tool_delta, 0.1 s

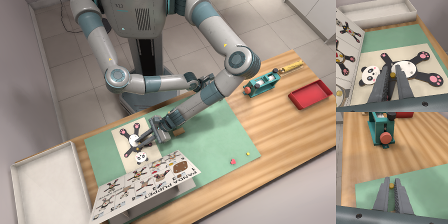R 305 974 509, 74 67 2, 3 0 -100, 13. L -133 956 238, -73 60 -33, -41 0 91, 18. Base. Camera 1005, 1 92 39, 100 -1 0

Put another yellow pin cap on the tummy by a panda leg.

R500500500500500500487 L509491472504500497500 B500500500
